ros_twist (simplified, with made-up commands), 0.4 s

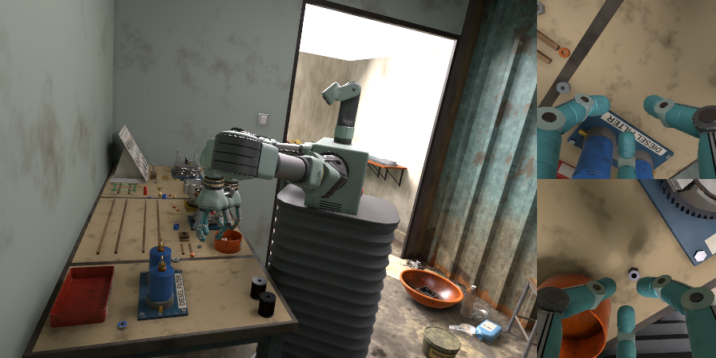R 399 47 50, 0 -1 -100, -55 -84 0, 24, tips 0 -20 147, 17 10 146, -17 10 146. L 351 309 128, 0 0 -100, -97 -25 0, 37, tips 0 27 147, 23 -13 147, -23 -13 147. Base. Camera -29 1157 550, 24 -94 -24, -95 -28 13

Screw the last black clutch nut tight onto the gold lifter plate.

right_twist: {linear: {x: 0.006, y: -0.020, z: -0.054}, angular: {x: 0.00, y: 0.00, z: -0.38}}
right_gripper: {position: 0.024}
right_thumb: {thumb_x: 0.000, thumb_y: 0.000, thumb_z: 0.000}
right_index: {index_x: 0.000, index_y: 0.000, index_z: 0.000}
right_middle: {middle_x: 0.000, middle_y: 0.000, middle_z: 0.000}
left_twist: {linear: {x: -0.001, y: -0.001, z: -0.001}, angular: {x: 0.00, y: 0.00, z: 0.00}}
left_gripper: {position: 0.038}
left_thumb: {thumb_x: 0.000, thumb_y: 0.000, thumb_z: 0.000}
left_index: {index_x: 0.000, index_y: 0.000, index_z: 0.000}
left_middle: {middle_x: 0.000, middle_y: 0.000, middle_z: 0.000}
cmd_vel: {linear: {x: 0.000, y: 0.000}, angular: {z: 0.000}}
